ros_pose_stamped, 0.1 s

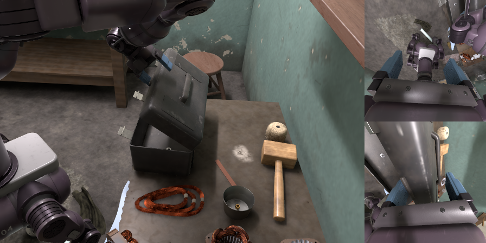R 602 -150 277, 47 -54 -70, 45 -53 72, 84. L 488 80 581, 0 0 -100, 0 -100 0, 94. Camera -26 -896 857, 55 55 -63, 73 -69 4
right_pose: {position: {x: 0.6018, y: -0.1502, z: 0.2774}, orientation: {x: 0.865, y: 0.316, z: 0.139, w: 0.365}}
right_gripper: {position: 0.0843}
left_pose: {position: {x: 0.4876, y: 0.0796, z: 0.5806}, orientation: {x: -1.000, y: 0.000, z: 0.000, w: 0.001}}
left_gripper: {position: 0.0940}

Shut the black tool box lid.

right_pose: {position: {x: 0.5819, y: -0.1270, z: 0.2476}, orientation: {x: 0.841, y: 0.304, z: 0.149, w: 0.423}}
right_gripper: {position: 0.0841}
left_pose: {position: {x: 0.4876, y: 0.0796, z: 0.5802}, orientation: {x: -1.000, y: 0.000, z: 0.000, w: 0.000}}
